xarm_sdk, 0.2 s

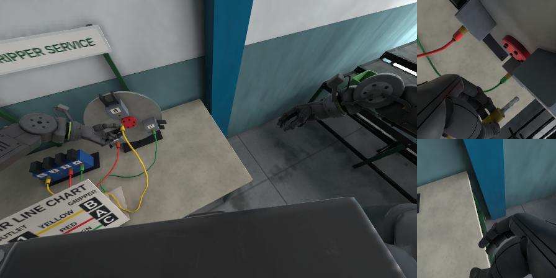R 366 -282 345, -27 71 -65, 83 -17 -53, 27, tips 13 19 104, 20 59 106, 5 59 105, -8 34 55, -18 33 50. L 484 295 268, 33 -94 -9, 1 -9 100, 9, tips 13 -28 104, 20 -50 105, 4 -50 105, -9 -36 47, -18 -35 43. Base. Camera 121 -8 702, 53 -6 -84, -12 -99 0
right.set_servo_cartesian([366.3, -282.3, 345.5, -140.6, -33.2, 54.3])
right.set_gripper_position(287)
right.move_thumb(12.8, 19.3, 104.2)
right.move_index(19.9, 59.3, 105.5)
right.move_middle(5.1, 59.1, 105.0)
right.move_ring(-8.2, 33.7, 55.3)
right.move_little(-17.6, 33.3, 50.0)
left.set_servo_cartesian([483.6, 294.8, 267.8, 95.2, -1.3, 19.0])
left.set_gripper_position(98)
left.move_thumb(12.7, -28.1, 104.3)
left.move_index(19.9, -50.0, 105.0)
left.move_middle(4.4, -50.1, 105.1)
left.move_ring(-8.6, -35.7, 46.9)
left.move_little(-18.4, -35.1, 42.9)
base.move(0.0, 0.0, 0.0)

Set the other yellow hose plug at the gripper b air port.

right.set_servo_cartesian([366.4, -282.0, 345.6, -140.6, -33.2, 54.3])
right.move_thumb(12.8, 19.4, 104.2)
right.move_index(19.4, 59.8, 104.9)
right.move_middle(5.1, 58.9, 105.0)
right.move_ring(-8.3, 33.7, 54.5)
right.move_little(-17.6, 32.7, 50.4)
left.set_servo_cartesian([486.8, 295.1, 268.7, 95.2, -1.4, 18.8])
left.set_gripper_position(0)
left.move_thumb(15.5, -48.6, 96.3)
left.move_index(18.6, -40.4, 101.0)
left.move_middle(4.2, -39.8, 100.3)
left.move_ring(-8.8, -35.4, 47.1)
left.move_little(-18.0, -35.2, 42.8)
